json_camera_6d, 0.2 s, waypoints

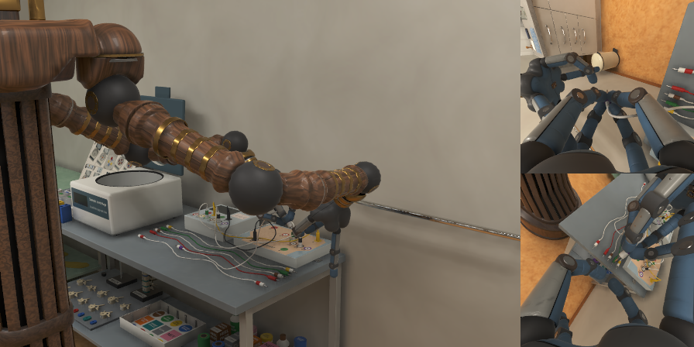R 123 172 1610, -51 57 64, 69 -18 70, 12, tips 0 -16 163, 146 0 158, 0 16 163, -144 0 159. L 73 132 1648, 54 79 -29, -83 55 -5, 6, tips 0 13 178, 12 0 178, 0 -13 178, -13 0 178. Base. Camera 755, -1 -97 -24
{"right": {"position": [0.123, 0.172, 1.610], "rotation": [-0.517, -0.800, 0.305, 0.689, -0.177, 0.703], "gripper": 0.012, "thumb": [0.000, -0.016, 0.163], "index": [0.146, 0.000, 0.158], "middle": [0.000, 0.016, 0.163], "ring": [-0.144, 0.000, 0.159]}, "left": {"position": [0.073, 0.132, 1.648], "rotation": [-0.121, -0.267, -0.956, -0.834, 0.549, -0.048], "gripper": 0.006, "thumb": [0.000, 0.013, 0.178], "index": [0.012, 0.000, 0.178], "middle": [0.000, -0.013, 0.178], "ring": [-0.013, 0.000, 0.178]}, "base": [0.000, 0.000, 0.000]}

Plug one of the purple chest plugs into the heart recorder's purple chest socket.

{"right": {"position": [0.142, 0.163, 1.589], "rotation": [-0.519, -0.796, 0.311, 0.689, -0.175, 0.703], "gripper": 0.012, "thumb": [0.000, -0.015, 0.163], "index": [0.147, 0.000, 0.156], "middle": [0.000, 0.015, 0.163], "ring": [-0.146, 0.000, 0.157]}, "left": {"position": [0.048, 0.126, 1.681], "rotation": [-0.059, -0.271, -0.961, -0.841, 0.533, -0.098], "gripper": 0.000, "thumb": [0.000, -0.012, 0.161], "index": [-0.023, -0.001, 0.150], "middle": [0.000, 0.023, 0.149], "ring": [0.025, 0.001, 0.149]}, "base": [0.000, 0.000, 0.000]}
